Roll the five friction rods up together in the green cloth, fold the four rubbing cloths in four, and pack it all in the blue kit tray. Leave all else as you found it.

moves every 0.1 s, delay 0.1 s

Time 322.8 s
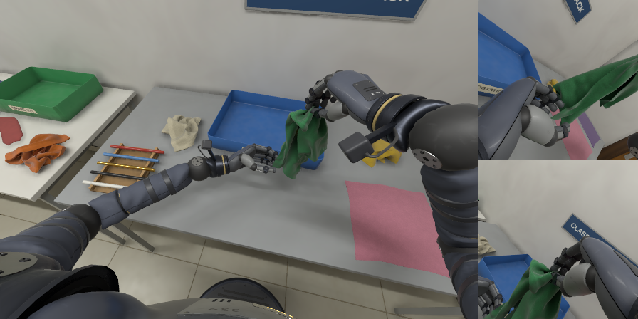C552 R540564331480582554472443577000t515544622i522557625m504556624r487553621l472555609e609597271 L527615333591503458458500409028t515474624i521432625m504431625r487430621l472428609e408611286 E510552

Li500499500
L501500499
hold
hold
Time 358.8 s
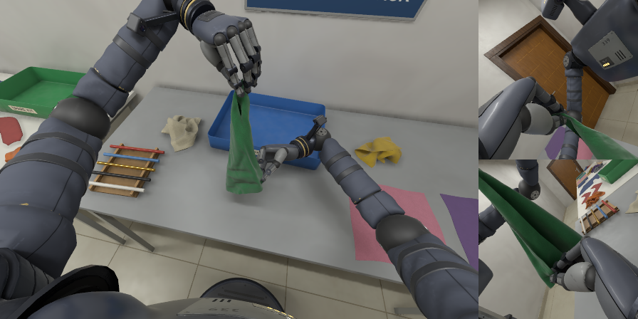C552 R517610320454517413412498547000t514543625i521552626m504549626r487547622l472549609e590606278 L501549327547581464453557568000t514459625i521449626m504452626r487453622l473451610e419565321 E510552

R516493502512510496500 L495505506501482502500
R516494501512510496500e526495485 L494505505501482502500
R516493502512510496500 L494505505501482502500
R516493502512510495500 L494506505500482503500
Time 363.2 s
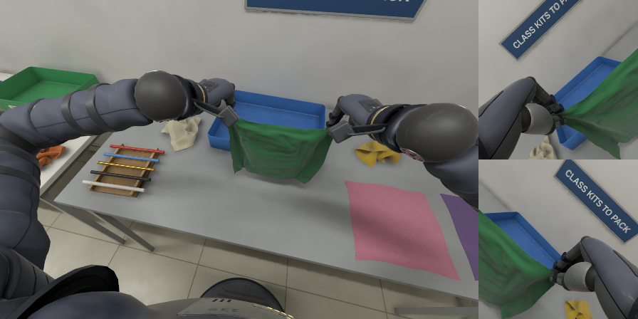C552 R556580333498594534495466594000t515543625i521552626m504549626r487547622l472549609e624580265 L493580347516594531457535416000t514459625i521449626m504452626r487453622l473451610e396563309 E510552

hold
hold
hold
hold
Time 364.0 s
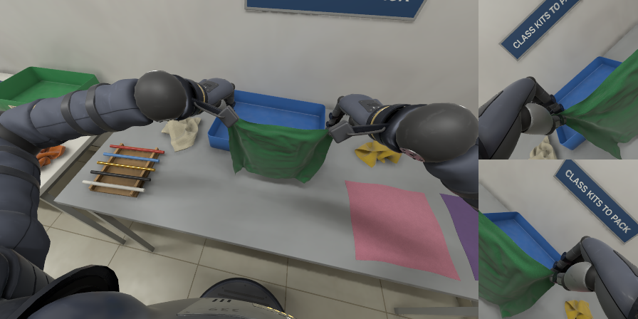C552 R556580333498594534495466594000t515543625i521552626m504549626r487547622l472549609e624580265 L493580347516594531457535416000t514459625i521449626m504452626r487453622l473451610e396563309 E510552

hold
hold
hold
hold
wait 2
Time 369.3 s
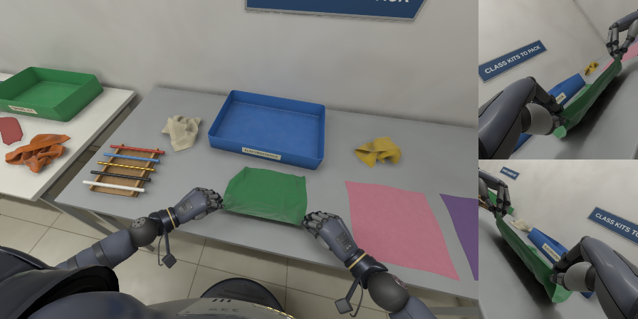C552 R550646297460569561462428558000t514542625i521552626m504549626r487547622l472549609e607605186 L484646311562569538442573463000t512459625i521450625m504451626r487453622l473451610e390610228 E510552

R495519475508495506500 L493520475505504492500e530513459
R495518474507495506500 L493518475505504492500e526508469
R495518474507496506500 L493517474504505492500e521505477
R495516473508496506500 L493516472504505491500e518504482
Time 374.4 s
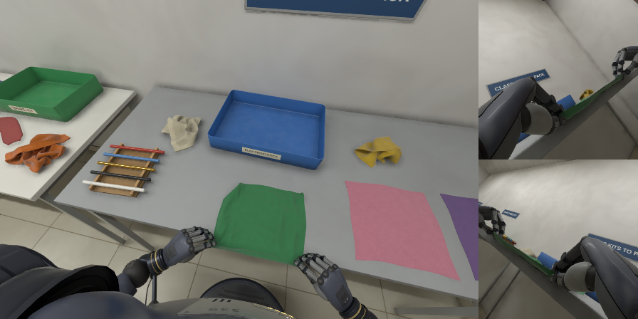C552 R545658274443546568470411536000t514542625i521552626m504549626r487547622l472549609e590609175 L479658288580547538458588479000t512459625i521451625m504451626r487453622l473451610e407614207 E510552

hold
L500500500
hold
Ri499486495
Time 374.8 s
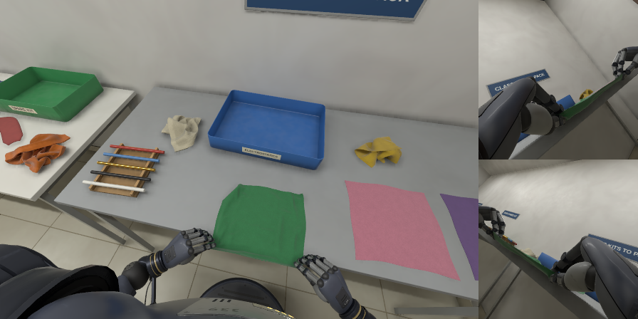C552 R545658274443546568470411536000t514542625i521552626m504549626r487547622l472549609e590609175 L479658288580547538458588479000t512459625i521451625m504451626r487453622l473451610e407614207 E510552

R501501499t502515495i500491497m501497498r500502500l500502500 L499501500t504486495i500506497m500503497r500497500l499497500
Rt501506497i500496498m500501498r500504500l500504500 L498502500t504494498i500501499m500499498r500495500l500496500
R501502499t500491499i500509500m500512500r500510500l500513500 L498502500t503508500i500489501m500488500r500488500l499487501
R501502499t500498499i499501499m500504499r500505500l500505500 L499502500t503504500i500496500m500496499r500494500l500495500
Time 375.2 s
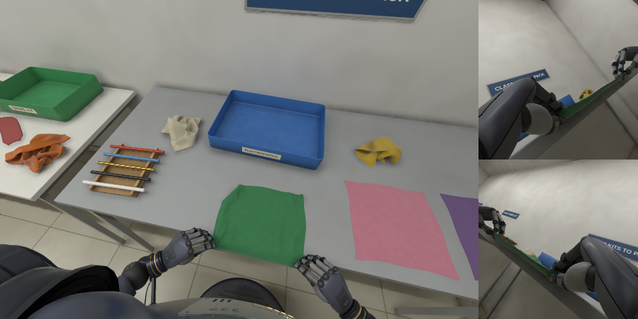C552 R545659274443547568470411536000t515541625i521554626m504553625r487552622l472555609e590609175 L478659288580547538458588479000t514459624i521446626m504446625r487447622l472445610e407614207 E510552

R501502499t500490499i499509499m500510500r500508499l500508500 L499502499t502512500i500488499m500490499r500492499l500489499
R501502499t500496500i500503500m500503500r500505500l501503500 L499502499t500504500i500496499m500498499r500496500l501496499
R500502499t500489500i500511500m500511500r500509500l499511500 L499502499t500510500i500490500m500490500r500488500l501492500
R500502499t500496500i500504500m500503500r500505500l500505500 L499502500t500504500i500497500m500496500r500494501l500495500
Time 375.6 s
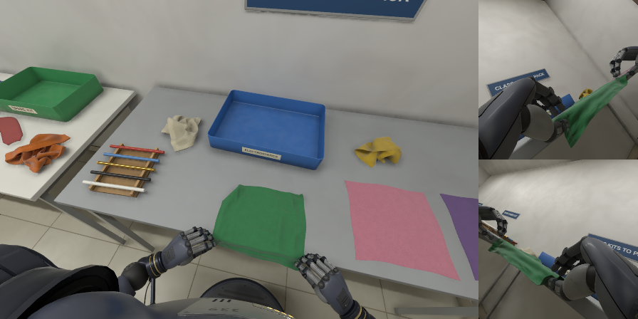C552 R545660273443546568470411536014t515532624i521561625m504562625r487561622l472563610e590609176 L478660288580547538458588479016t515469624i521437625m504438625r487438621l473436609e407614207 E510552

R501502499t500489500i500510500m500510500r500510500l501509500 L499502500t500510500i500491500m500490500r500490500l500490500
R501502500r500509500l501508500 L499502499l500492500
Ri500506500 L500501499r500495500
Ll500498500
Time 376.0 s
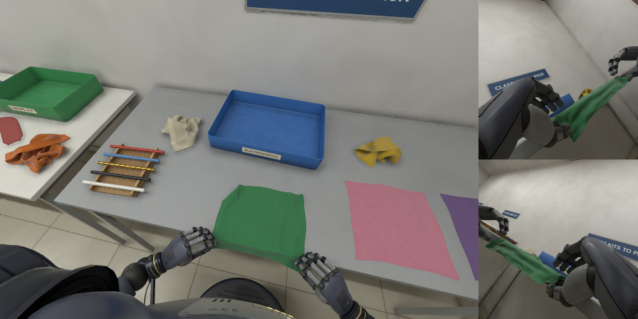C552 R546661273443546568470411536033t515522624i521571625m504571625r487571621l473574610e590610176 L478661287580547538458588479034t515478624i521429625m504428625r487428622l473427609e407615207 E510552

hold
hold
hold
hold
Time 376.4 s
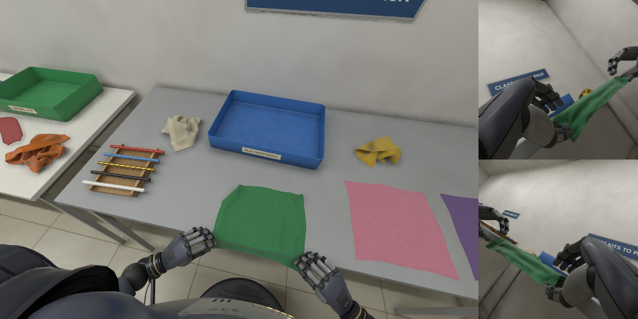C552 R546661273443546568470411536035t514522624i521572625m504572625r487572621l473575610e590610176 L478661287580547538458588479035t515478624i521428625m504428625r487428622l473426609e407615207 E510552

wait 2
R500500499 L499500500
R503498497 L496498499
R507496494 L491496498
R511495491 L487495497501501500500
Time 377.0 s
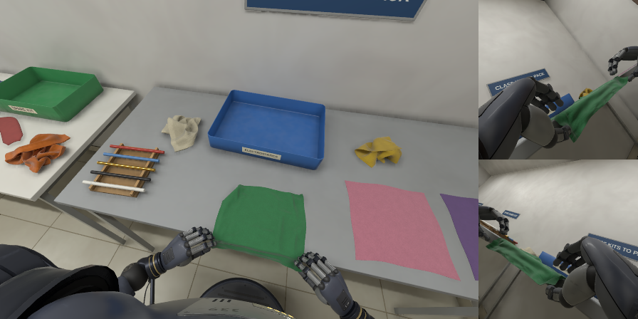C552 R547660272443546568470411536035t514522624i521572625m504572625r487572621l473575610e591608175 L477660287580547538458588479035t515478624i521428625m504428625r487428622l473426609e406614207 E510552

R513494489e503490491 L484494496
R513493488 L483493495
R512494489500500499500 L484493496
R510495492 L487495497
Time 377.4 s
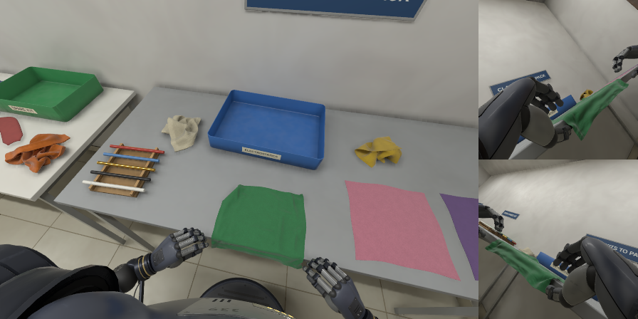C552 R552657267443547568470412536035t514522624i521572625m504572625r487572621l473575610e593604171 L470657285580547538458588480035t515478624i521428625m504428625r487428622l473426609e402610205 E510552

R507497495 L492497498
hold
R501499499 L499500500
hold
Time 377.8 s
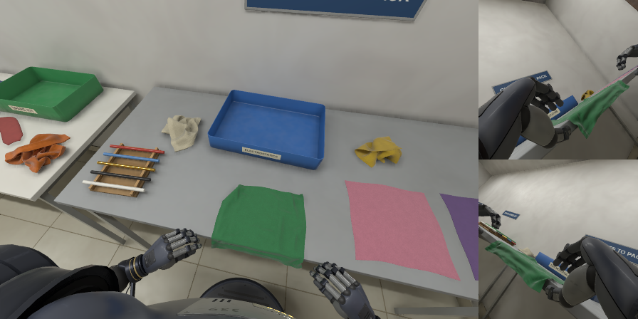C552 R554656266443547568469412536035t514522624i521572625m504572625r487572621l473575610e594602170 L467656285580547538458588480035t515478624i521428625m504428625r487428622l473426609e401609205 E510552

R500500500
R500499500499500500500t501496500i500504500m500504500r500504500l500504500 L500498500t500498500i500501500m500502500r500501500l500501500
R502488501498500499500 L498488502499499502500t500495499i500502500m500501500
R505476503497500498500t500497500 L496475504498498504500t500497500i500502500m500502500r500504500l500503500
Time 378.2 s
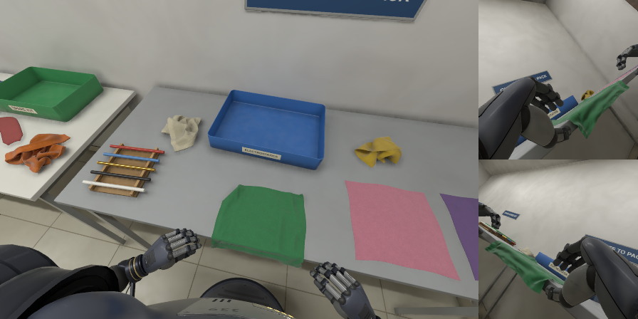C552 R555655266443548567469412537039t515520624i521574625m504574625r487574621l473577610e595600169 L467655285580547538458588480033t515477624i521429625m504429625r487429622l473426609e400607204 E510552

R508464503495501496500t500493500i500507500m500507500r500507500l500507500 L494463505497498506500t500498500i500501500m500500501l500503500
R510458504494501495500t500496500i500503500m500504500r500504500l500503500 L493457506497498506500t500494499i500503500m500501500r500503500l500504500
R507464503496500497500t500493500i500507500m500507500r500507500l500507499 L495464505497498505500t500501500i500501500m500501500
R504476502497500498500t500495500 L497477504498498503500t500496500i500502500m500502500r500501500
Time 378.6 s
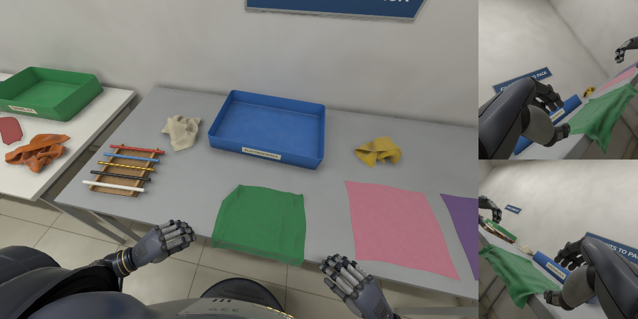C552 R558640267447556564464417543050t515514624i521579625m504580625r487580621l472582610e603586166 L464640287574555538451583475026t515472624i521432625m504430625r487432622l473430609e391595201 E510552

R502488502 L499489502t500501501i500502500m500503500
Rl500501500 Lt500497500m500501500
L500500500500500500500t501490498i500506499m500503499
Lt500501500i500500501m500502500
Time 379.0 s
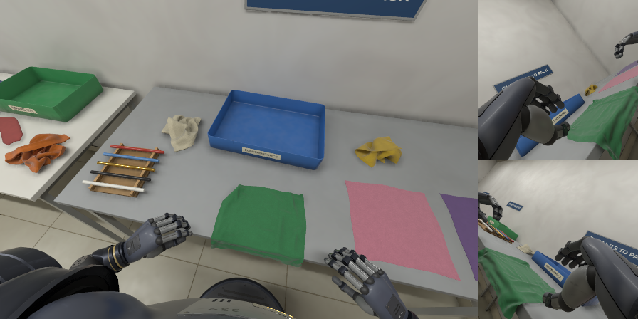C552 R559636267448558562463418545059t515510624i521584625m504584625r487584621l472587609e604584165 L463636288573557538450582473023t515471624i521434625m504432625r487433622l473431609e389593201 E510552

Li500499501
R501501502 L500500500
R504501507501502499500
R507501515501505499500e500507504
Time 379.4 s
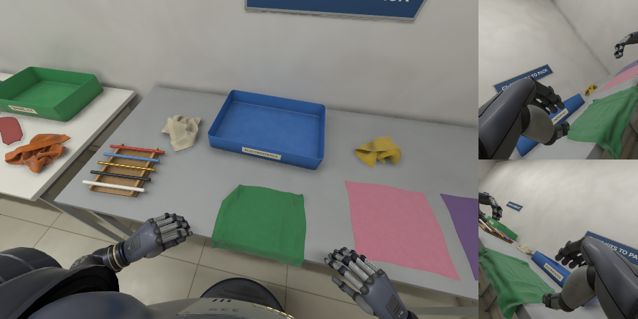C552 R559636268448558563463418545059t515509624i521584625m504584625r487584621l472587609e604585165 L463636288572557538449582473023t515472624i521434626m504434625r487433622l473431609e389593201 E510552

R510501523501508498500e502510508
R513502530501509497500e505512512
R516503536500511496500e507515516
R519504541499513496500e508517519
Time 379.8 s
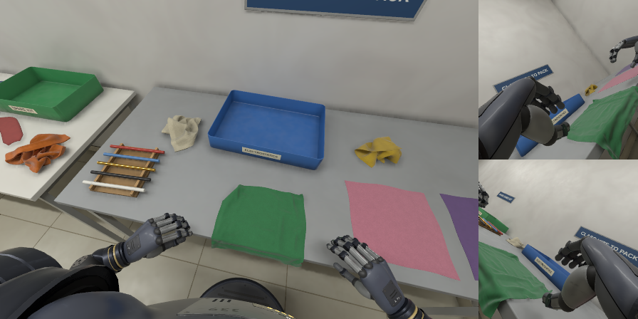C552 R565637280458558569466419548059t515509624i521584625m504584625r487584621l472587609e606590171 L463636288572557538449582473023t515473624i521434626m504434625r487433622l473431609e390593201 E510552

R521505544498513496500e509518522
R522505546496513495500e509518525
R522506546494513494500e509518528
R520507544491511494500e511516530
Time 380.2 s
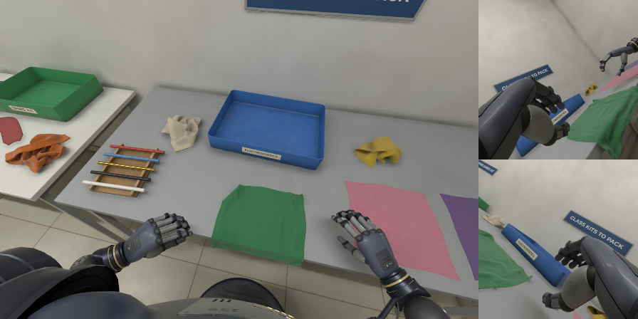C552 R574639299476564573471423557059t515509624i521584625m504584625r487584621l472587609e610598182 L463636288572557538449582473023t515473624i521434626m504434625r487433622l473431609e389593201 E510552

R517508542489508494500e512515533
R513508539487505493500e512512536
R509507535485502493500e512509537
R504505529484499493500e512506537
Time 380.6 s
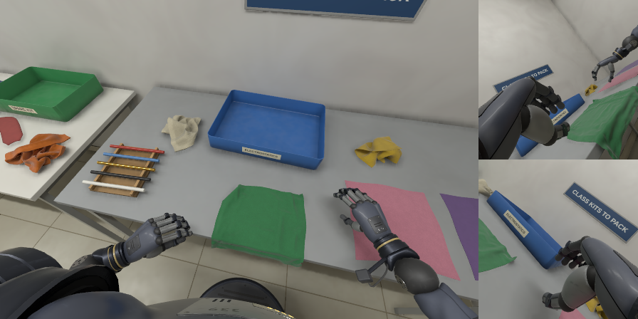C552 R581643317490577562471438573059t515509624i521584625m504584625r487584621l472587609e616603197 L463636288572557538449582473023t515473624i521434626m504434625r487433622l473431609e389593201 E510552

R500502522483495493500e513502537
R497499516483492493500e513498536
R495496510483489493500e513495535
R494493505483486493500e512493533
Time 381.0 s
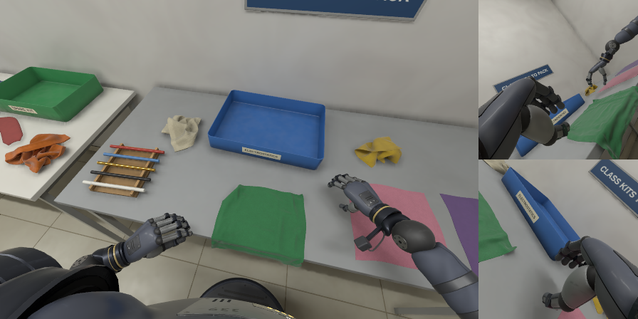C552 R581645325494591540458461582059t515509624i521584625m504584625r487584621l472587609e621603213 L463636288572557538449582473023t515473624i521434626m504434625r487433622l473431609e389593201 E510552

R493490500484484494500e511491531
R493487496486483495500e511489527
R494485492488483495500e510488524
R495484490489484496500
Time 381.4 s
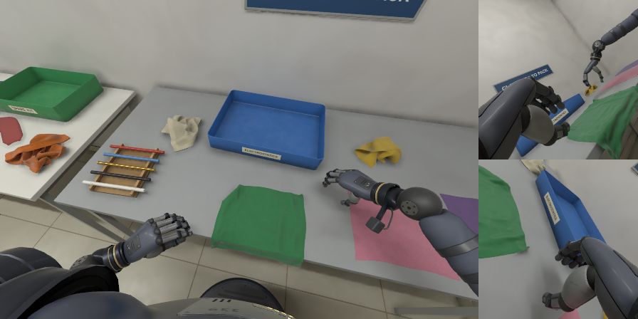C552 R578640323496598518436484575059t515509624i521584625m504584625r487584621l472587609e626598225 L463636288572557538449582473023t515473624i521434626m504434625r487433622l473431609e389593201 E510552

R496484489490485497500
R498485490492486498500
R499486491494487498500
R499489492495490499500
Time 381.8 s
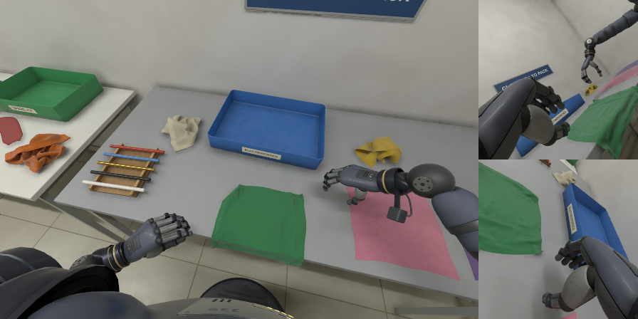C552 R577633318499600504420497561059t515509624i521584625m504584625r487584621l472587609e628594232 L463636288572557538449582473023t515473624i521434626m504434625r487433622l473431609e389593201 E510552

R499492494497493499500e503493506
R500495497e503494503
R501498499499499500500
hold
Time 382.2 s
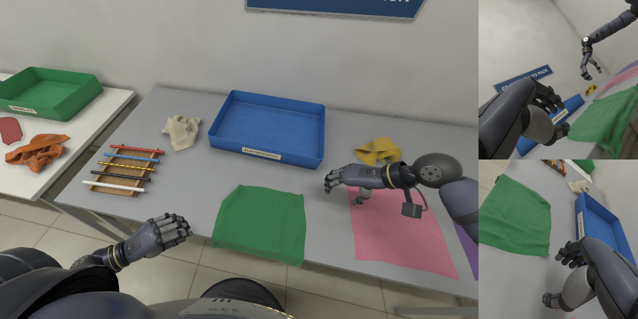C552 R577630316500600501415500553059t515509624i521584625m504584625r487584621l472587609e629592234 L463636288572557538449582473023t515473624i521434626m504434625r487433622l473431609e389593201 E510552

hold
hold
L500500501
L501499505500499499500
L503498510501498498500
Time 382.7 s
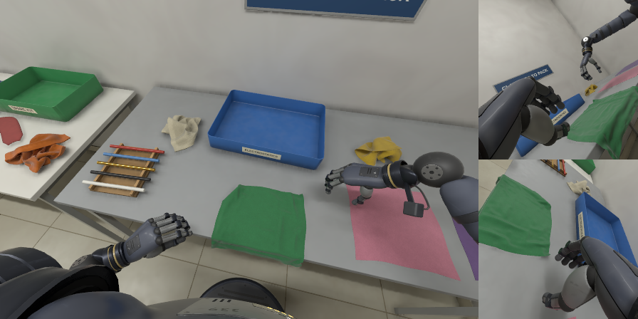C552 R577630316500600500415500553059t515509624i521584625m504584625r487584621l472587609e629592234 L463636288572557538450582473023t515473624i521434626m504434625r487433622l473431609e389594201 E510552

L504498515501498497500e498507511
L505498520500497497500e494507518
L505499524499496497500e493509522
L506499528499496496500e493511525
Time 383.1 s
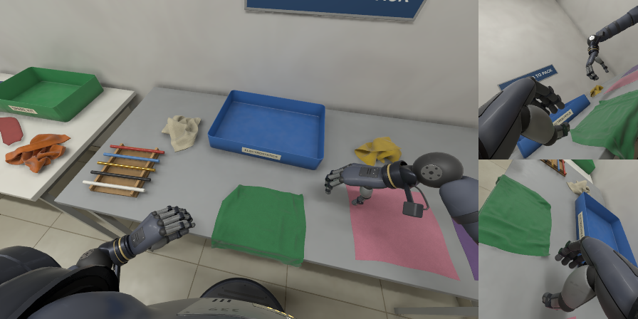C552 R577631316500600500415500553059t515509624i521584625m504584625r487584621l472587609e629592234 L465635296573554542454584471023t515473624i521434626m504434625r487433622l473431609e388598208 E510552

L507499532499496497500e493511530
L507500535498495498500e492509533
L506502537496494498500e491507536
L504504539495495500500e491505539
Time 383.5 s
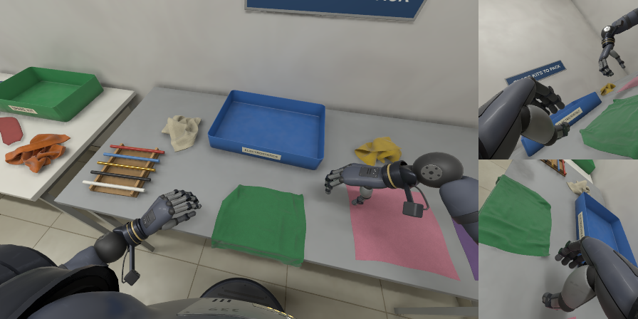C552 R577631316500600500415500553059t515509624i521584625m504584625r487584621l472587609e629592234 L468635310573552545460585466023t515473624i521434626m504434625r487433622l473431609e384602223 E510552

L502506540494495502500e491502541
L500509541493494504500e491498542
L497511541492494507500e491493543
L492513541491494509500e491489542
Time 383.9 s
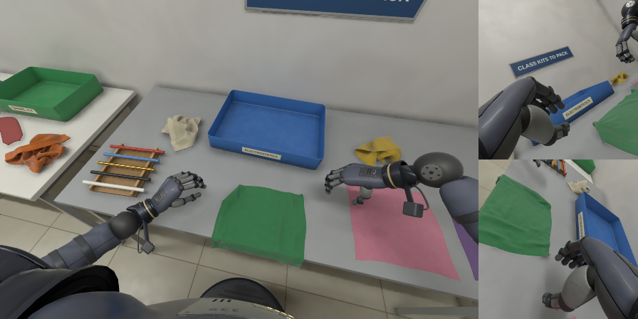C552 R577630316500600500415500553059t515509624i521584625m504584625r487584621l472587609e629592234 L468638328567559545460580455023t515473624i521434626m504434625r487433622l473431609e380601241 E510552

L486514540491494511500e491485540
L479514539490493513500e491480538
L472514537489493514500e491476535
L465512534489492515500e491474530
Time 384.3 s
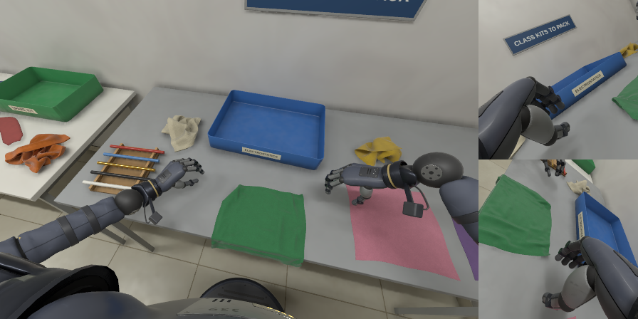C552 R577631316500600500415500553059t515509624i521584625m504584625r487584621l472587609e629592234 L460645345551576541453564440023t515473624i521434626m504434625r487433622l473431609e376593258 E510552

L459509531489491515500
L454506527488491515500
L449503523488490514500e492469516
L446499519489490513500e493472509
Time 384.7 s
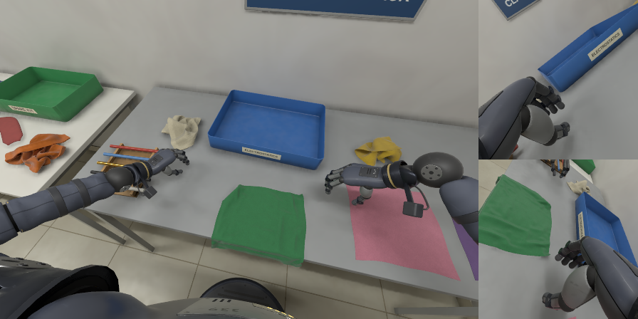C552 R577631316500600500415500553059t515509624i521584625m504584625r487584621l472587609e629592234 L441650358528591531450541424023t515473624i521434626m504434625r487433622l473431609e372579268 E510552

L447496513489490512500e493473506
L447492509489490510500e493472503
L449490505489490508500e494475500
L453489501490490506500e495478498
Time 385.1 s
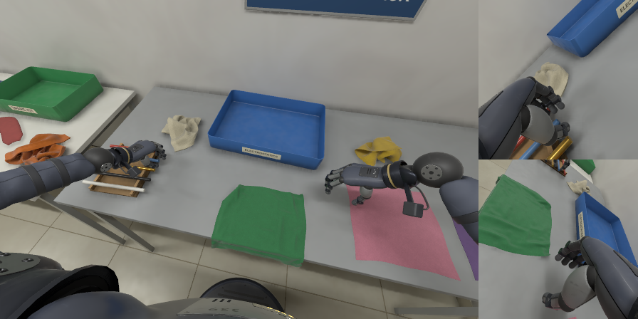C552 R577630316500600500415500553059t515509624i521584625m504584625r487584621l472587609e629592234 L417648362509598518458520412023t515473624i521434626m504434625r487433622l473431609e370568269 E510552

L458489498491491505500e495481495
L464489496493492503500e496485495
L469490495494493502500e496486493
L475492495495494501500e497489495
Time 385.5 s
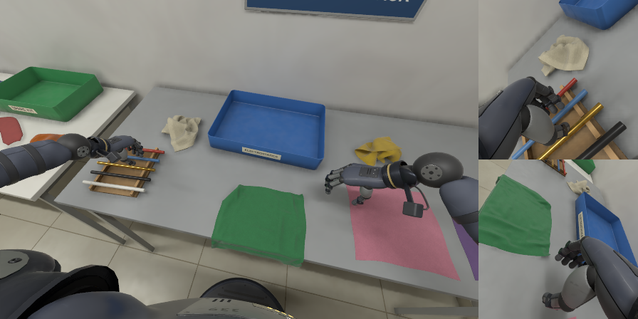C552 R577631316500600500415500553059t515509624i521584625m504584625r487584621l472587609e629592234 L399643361501600506469506405023t515473624i521434626m504434625r487433622l473431609e368560267 E510552

L481493496496496501500e498492496
L488495496497497501500
L493497498498498500500
L497499499
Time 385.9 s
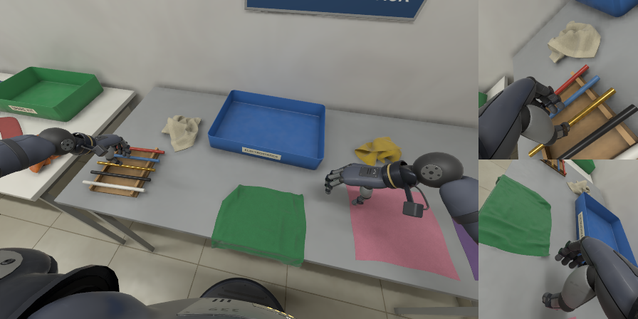C552 R577631316500600500415500553059t515509624i521584625m504584625r487584621l472587609e629592234 L392641358500600500475500403023t515473624i521434626m504434625r487433622l473431609e367558266 E510552

hold
hold
hold
L501505500
L500510500r500501500
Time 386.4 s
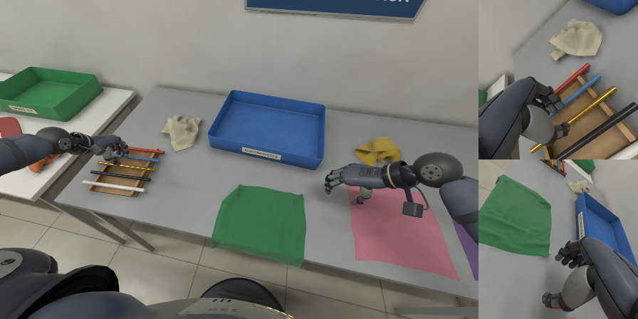C552 R577631316500600500415500553059t515509624i521584625m504584625r487584621l472587609e629592234 L391641358500600500475500403023t515473624i521434626m504434625r487433622l473431609e367558266 E510552

L499515500
L498518501i500501499l500501500
L499520501t500499500
L499520500500500501500
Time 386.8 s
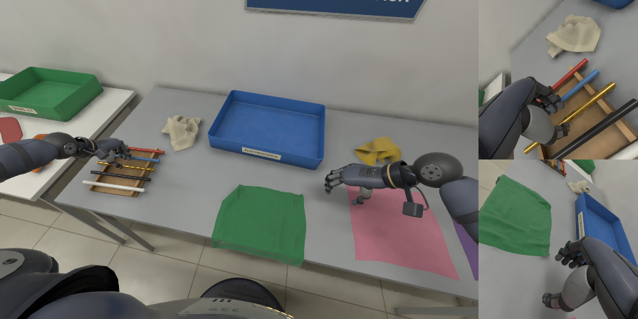C552 R577631316500600500415500553059t515509624i521584625m504584625r487584621l472587609e629592234 L391648359501600500475500403023t515473624i521435625m504434625r487434622l472432609e368562268 E510552

L499515500i500499500
L500509500
L500504500
hold
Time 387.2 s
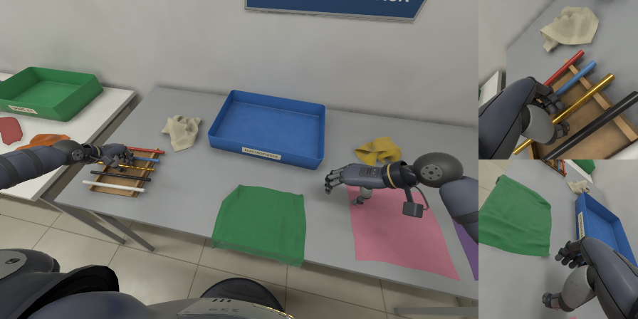C552 R577631316500600500415500553059t515509624i521584625m504584625r487584621l472587609e629592234 L391653359500600500475500403023t515472624i521434625m504434625r487434622l472432609e369564269 E510552

hold
Lt500497500i500503500m500504500r500504500l500504500
Lt500496500i500504500m500505500r500505500l500505500
Lt500496500m500505500r500505500l500505500
Lt500496500i500504500m500505500r500505500l500505500
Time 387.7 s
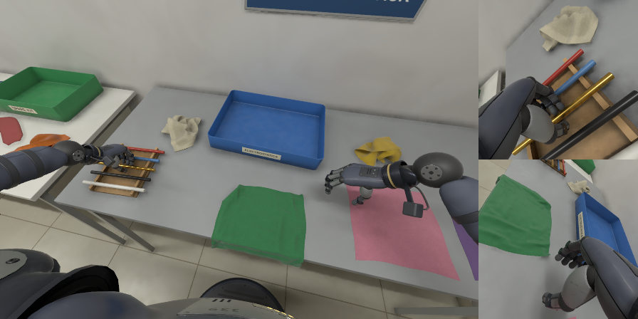C552 R577631316500600500415500553059t515509624i521584625m504584625r487584621l472587609e629592234 L391654359500600500475500403016t515469624i521437625m504438625r487438622l472436609e369564269 E510552

Lt500496500i500504500m500505500r500505500l500506500
Lt500496500i500499500m500502500r500505500l500506500
Lt499500500i500501500r500504500
Lt500493498i500504499m500502499
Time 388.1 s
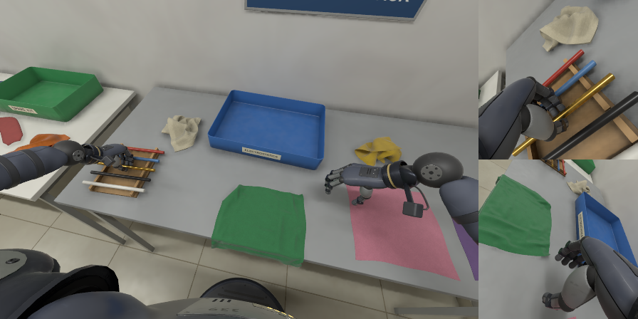C552 R577631316500600500415500553059t515509624i521584625m504584625r487584621l472587609e629592234 L390653359500600500475500403011t515466625i521439625m504441626r487444622l472443609e369564269 E510552

Lt501485495i499509498m500505498r501503499
Lt502479492i499511496m501506497r501504498
hold
Li500511496m500507497l500501500
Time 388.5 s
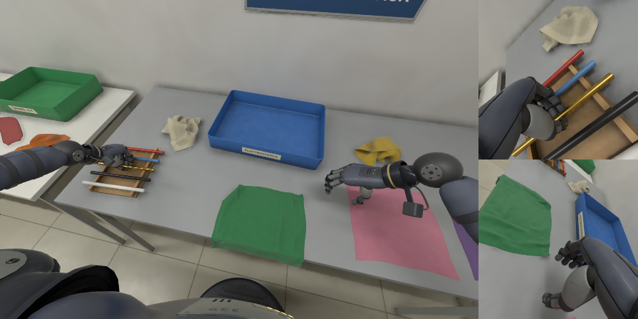C552 R577631316500600500415500553059t515509624i521584625m504584625r487584621l472587609e629592234 L391654359500600500475500403008t515464624i521441625m504442625r488444622l472444609e369564269 E510552

hold
hold
L500488500r500503499
L502476499
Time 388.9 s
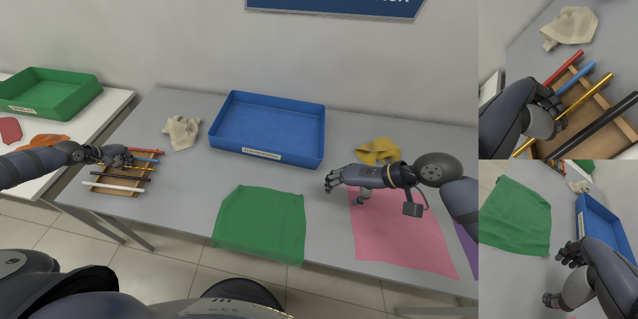C552 R577631316500600500415500553059t515509624i521584625m504584625r487584621l472587609e629592234 L391652359500600500475500403007t516464624i522441625m503442625r488445622l472445609e369563269 E510552

L511468496
L523468492
L533475490
R500500500 L539486487501499499500
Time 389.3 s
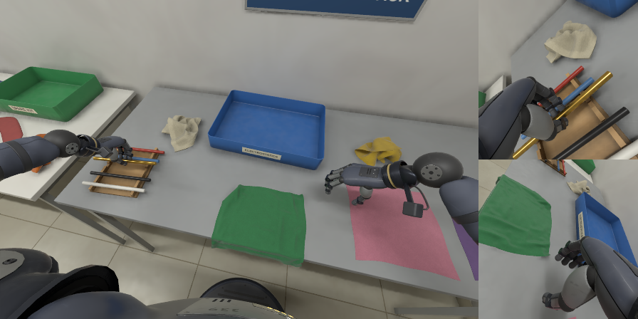C552 R577631316500600500415500553059t515509624i521584625m504584625r487584621l472587609e629592234 L399640356499600500475500403007t516464624i522441625m503443625r487445622l472445609e367557265 E510552

L543494486503500499500
L543498485504500498500
L543500484505500498500
L543500484505500498500
